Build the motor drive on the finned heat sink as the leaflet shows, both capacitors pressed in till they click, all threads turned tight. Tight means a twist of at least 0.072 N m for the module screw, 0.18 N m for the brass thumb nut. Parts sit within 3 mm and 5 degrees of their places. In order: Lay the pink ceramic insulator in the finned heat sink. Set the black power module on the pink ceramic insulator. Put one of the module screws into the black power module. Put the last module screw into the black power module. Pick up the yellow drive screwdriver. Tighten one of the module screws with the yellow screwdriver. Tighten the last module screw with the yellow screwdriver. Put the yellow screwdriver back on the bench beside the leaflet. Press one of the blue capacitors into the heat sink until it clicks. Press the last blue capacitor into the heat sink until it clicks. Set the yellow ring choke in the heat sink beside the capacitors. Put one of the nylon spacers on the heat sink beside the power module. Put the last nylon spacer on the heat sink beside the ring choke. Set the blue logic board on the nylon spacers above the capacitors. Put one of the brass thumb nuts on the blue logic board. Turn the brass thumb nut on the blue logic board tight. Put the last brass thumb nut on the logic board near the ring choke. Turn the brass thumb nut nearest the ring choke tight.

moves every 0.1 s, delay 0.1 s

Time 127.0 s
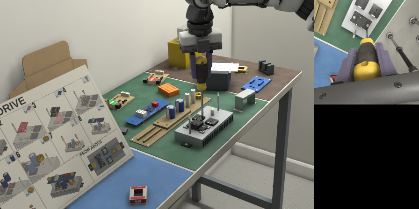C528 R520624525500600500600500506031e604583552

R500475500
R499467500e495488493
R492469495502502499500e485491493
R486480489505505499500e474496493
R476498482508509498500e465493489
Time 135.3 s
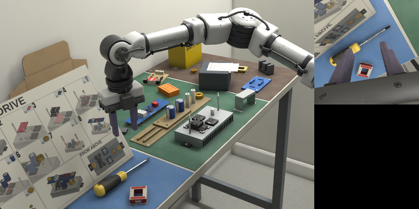C528 R467649496500600500586500550045e549592528

R523511547500491500500
R523511547500492500500
R524511547501492499500
R524511547501492499500
R524510547500491500500
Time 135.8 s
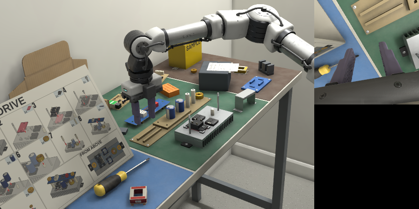C528 R479654520500600500578500563042e565594543

R523510548500491500497
R523510548500491500500
R523511547500492499500
R522510545500492500500
R521509541501493500500
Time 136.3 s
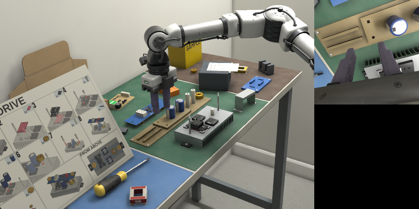C528 R491659544500600500567500574039e580598552

R516507531501494500500
R510505520500496500500
R504502510
hold
hold
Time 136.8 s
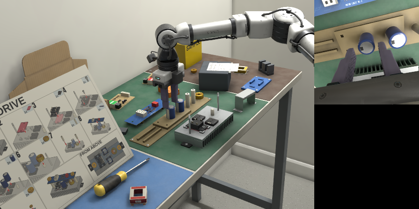C528 R497662556500600500561500579039e588601555

hold
R500503500
R500506500
R500510500
R500513500
R500515500500500499500
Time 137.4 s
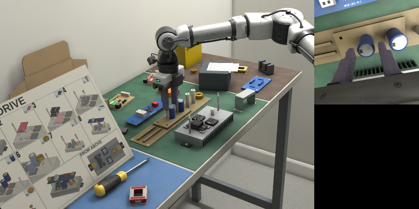C528 R497665556500600500561500579039e587601556

R500514500
R500510500
R500506500
hold
hold
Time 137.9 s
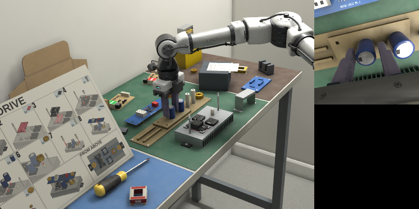C528 R497670556501600500561499579039e587604556

R500500499500500500461
hold
R500500500
hold
hold
hold
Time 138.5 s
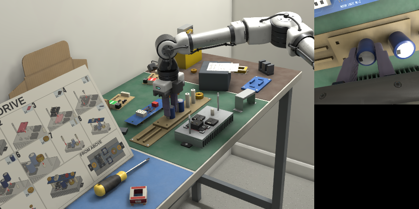C528 R497670556501600500561499579028e587604556

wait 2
R500497500
R501494500
R503487498
R507481495
R515479489
R524481483
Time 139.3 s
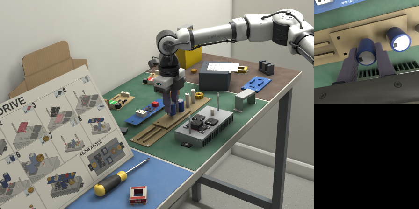C528 R498666555500600500561499579028e588602556

R532485478
R536488475
R534493476
R528497481500499499500
R518502488
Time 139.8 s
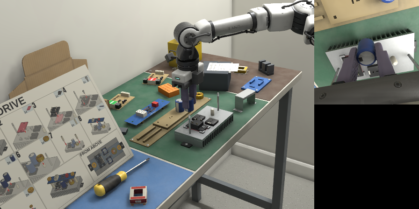C528 R512658546500600501561499579028e603594557

R510503493
R504503497
hold
hold
hold
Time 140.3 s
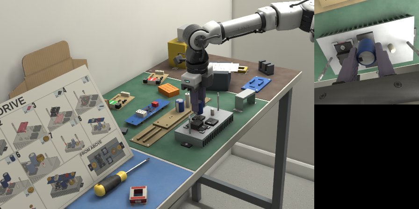C528 R519659541501600501560499580028e607594557

R500501500500501500500
R500504500499501500500
R500506501499501500500
R500508501
R500508500
R500507500
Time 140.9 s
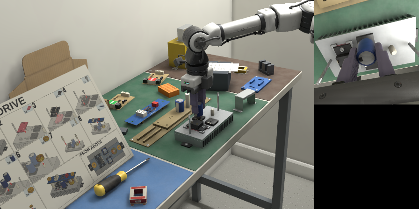C528 R519661542501600500561500579028e607595557

R500509500
R500511500
R500513500
R500515500
R500515500
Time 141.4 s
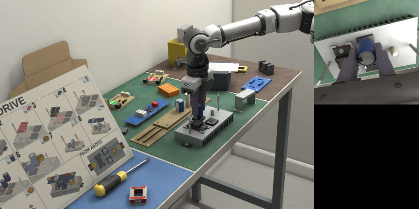C528 R519662541500600501562499579028e607595557

R500516500
hold
hold
R500511500
R500509500
R500505500
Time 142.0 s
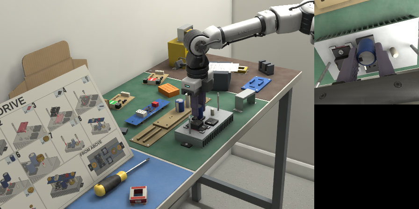C528 R519663541500600501562499579028e607596557

R500502500
R500499500
R500498500
R500497500
hold
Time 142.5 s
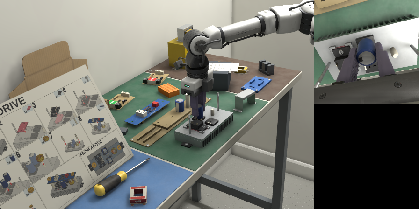C528 R519663541500600500561500579028e607596557

hold
R500500500500500500500
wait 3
R500500500500500500510
R500500500500500500509
hold
hold
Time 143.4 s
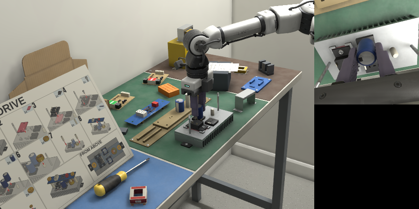C528 R519663541500600500562500579036e607596557

R500499500
R500495500
R500491500
R500486500
R499483502
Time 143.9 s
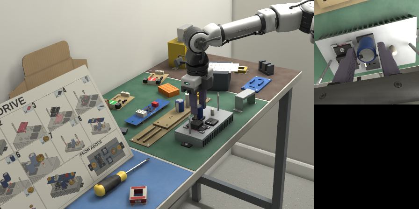C528 R519660541500600500561500579037e607595557

R497481507
R493485514
R487494524
R482503533500500500503
R479510539
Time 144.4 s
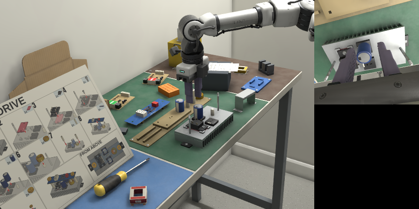C528 R515654549500600500562500579037e605593556

R479513540500500500505
R481515536
R486514528501500501500
R491511517
R496508508
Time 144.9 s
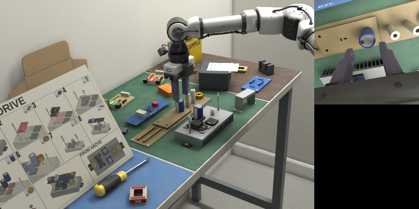C528 R506661566500600500562500579042e596599557

R498504503
hold
hold
hold
R500502500
R500505500
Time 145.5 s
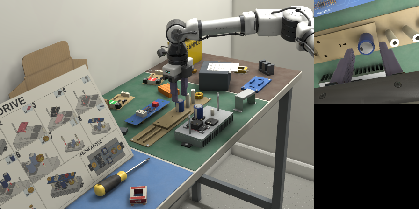C528 R505662567500600500562500579042e595601557

R500510500500499500500
R500514499
R500515499
R500514500
R500510500
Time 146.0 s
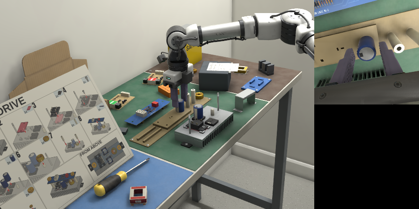C528 R505668567500600500561500579042e595603558

R500506500
hold
R500501500
R500500500500500500460
R500500500500500500460
R500500500500500500460
hold
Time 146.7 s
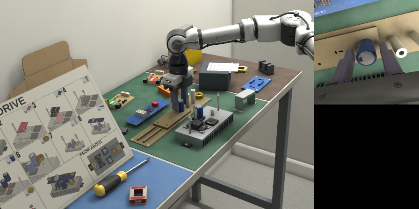C528 R505670567500600500561500579042e595604558

R500500500500500500468
hold
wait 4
R500496500
R500491500
R501482499
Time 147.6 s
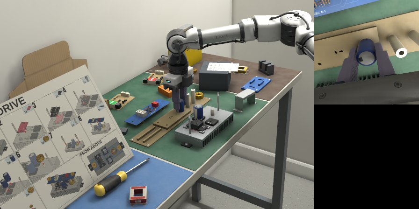C528 R505670567500600500561500579028e595604558

R503474496
R509469488
R515469478
R522473469
R527477462
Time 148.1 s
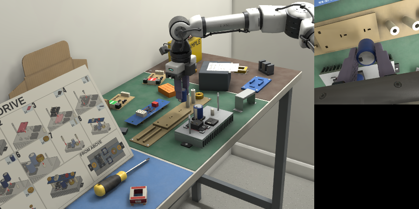C528 R509657562500600500561500579028e599597557

R529479459499500499500e526492499
R529479458e523501501
R528482460e521499500
R526487464e519494498
R519500473
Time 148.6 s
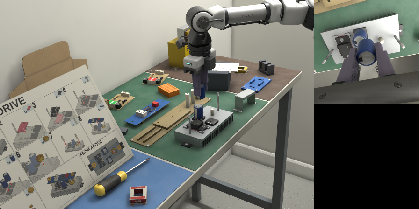C528 R523646542500600500561500579028e612592556

R512516483
R505529493
R502533497
R500527499
R500518500
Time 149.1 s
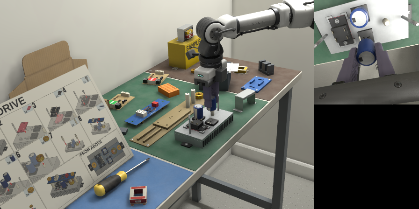C528 R528654534500600500561500579028e615595557

R500508500
hold
R500500500
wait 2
R500502501
R500504501
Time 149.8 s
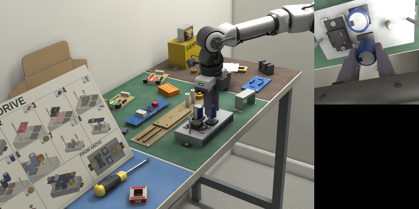C528 R528659534500600500561500579028e615597558

R500506501
R500507500
R500507500
R500507501
R500508501
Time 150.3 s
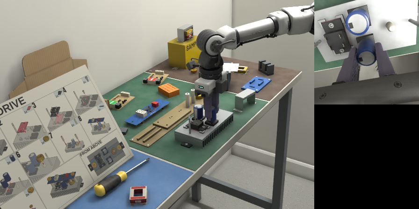C528 R528661534500600500561500579028e615598558

R500510501
R500512501
R500513501
R500514501
R500512501
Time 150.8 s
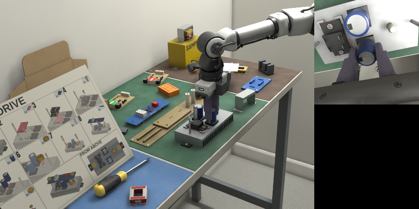C528 R528663534500600500561500579028e615599558

R500513501
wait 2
R500511501
R500509501
R500505501
R500502501
R500499501
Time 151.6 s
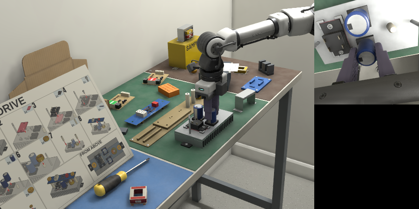C528 R528663534500600500561500579028e615598558

R500498501
hold
hold
R500500500
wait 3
R500500500500500500510
R500500500500500500509
hold
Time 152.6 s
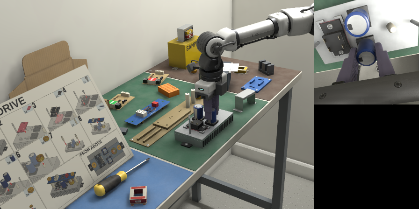C528 R528663534500600500561500579028e615598558

hold
hold
hold
R500499500
R500495501
R500490501
